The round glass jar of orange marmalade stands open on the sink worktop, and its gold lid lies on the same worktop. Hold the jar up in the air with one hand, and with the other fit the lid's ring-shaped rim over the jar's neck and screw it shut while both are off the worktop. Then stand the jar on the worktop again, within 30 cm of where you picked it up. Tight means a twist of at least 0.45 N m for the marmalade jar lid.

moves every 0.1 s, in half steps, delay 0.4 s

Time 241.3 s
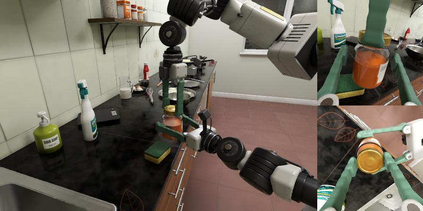C522 R511566406500600500552500415062e555473461 L508578408437500577577500563104e608574290

L501500497
R495498504e504492499 L507500491
R486500514e506488498 L514500484
R471502525e506488498 L527500469
R457506539 L540500452
R442506551 L547500441
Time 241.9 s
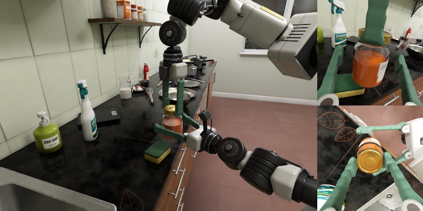C522 R511566405500600500552500415062e555473461 L509579408436500577577500564124e609575291

R433508561 L550500439
R431514563 L547500447
R436520559 L538500457
R447532547 L524500472
R461544533 L515498482
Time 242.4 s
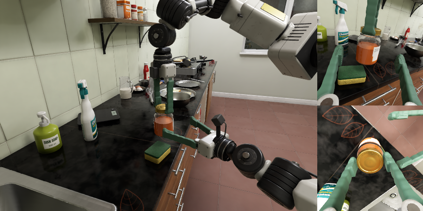C522 R501568414501600500552499415062e555472460 L517579398435500576576500565124e614578278

R478550521e484540504
R489546510
R497538503
R500528500
R501518497 L502500499
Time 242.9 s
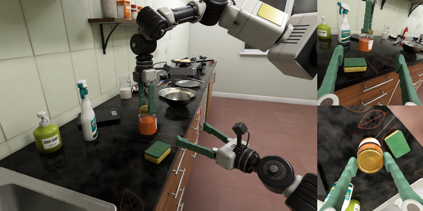C522 R485576428501600500552499415062e550479457 L526579387436500576576500564124e621580265

R501510497
hold
hold
hold
R500504500500500500540
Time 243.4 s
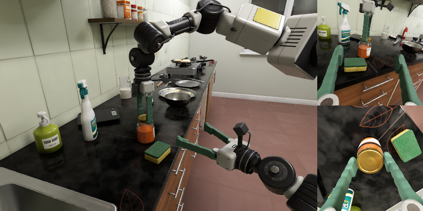C522 R483587430500600500552500415062e548486458 L526579387436500577577500564124e621580265

R500504500500500500540
R500504500499500498540
R500504500499500498540
R501500502500500500533
hold
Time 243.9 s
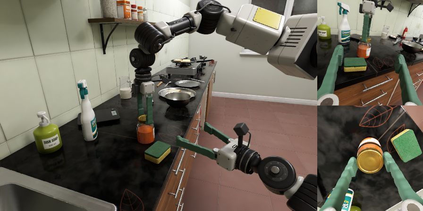C522 R484587430499600500552500415062e548486459 L526579387436500577577500564124e621581265

hold
hold
hold
R499494498
R500482500
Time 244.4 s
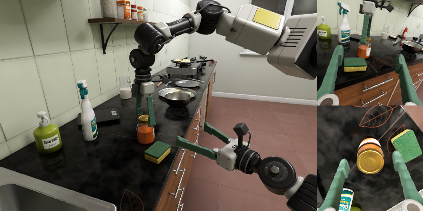C522 R484587430500600500552500415105e548486459 L526579387436500577577500564124e621581265

R504464501
R511448500
R532442501
R558444502
R569456503
R566468502
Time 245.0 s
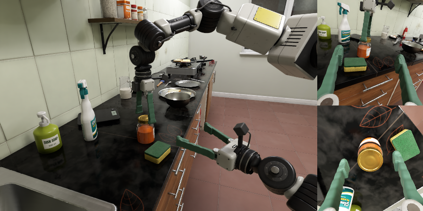C522 R484583430500600500552500415105e549484459 L526579387436500577577500564124e621581265

R556480501e531470532
R545486501
R532490501 L499500498
R520494501
R509498501
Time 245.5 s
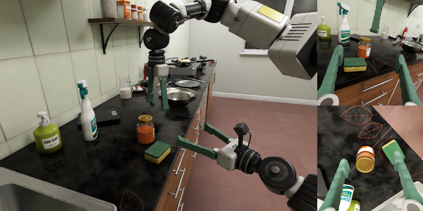C522 R498570430499600500552500415105e557475471 L526578387436500577577500564124e621581265

hold
hold
hold
hold
hold
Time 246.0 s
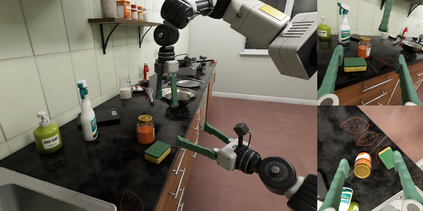C522 R506568431500600500552500415105e562471475 L526579387436500577577500564124e621580265

hold
L500500500
hold
hold
hold
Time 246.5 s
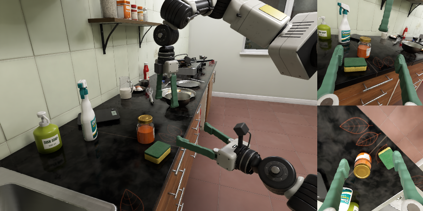C522 R506568430500600500552500415105e561471475 L526579387436500577577500564124e621580265

hold
hold
hold
hold
hold
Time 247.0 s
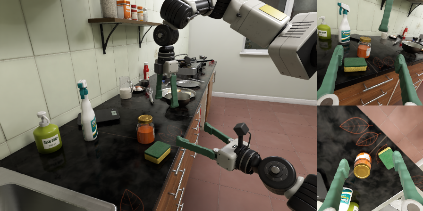C522 R506568430500600500552500415105e561471475 L526579387436500577577500564124e621580265

done
